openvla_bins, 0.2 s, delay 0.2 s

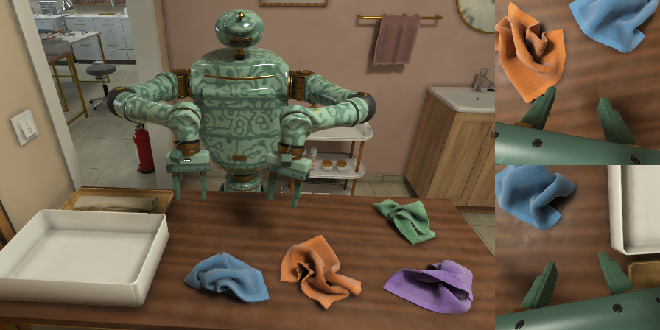R -156 83 891, 2 96 28, -100 4 -7, 59. L 95 92 873, -12 94 30, -88 -24 40, 60. Base. Camera 686, 0 -86 -51

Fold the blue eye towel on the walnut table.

128 128 128 128 128 128 137 128 128 128 128 128 128 139 133 128 128
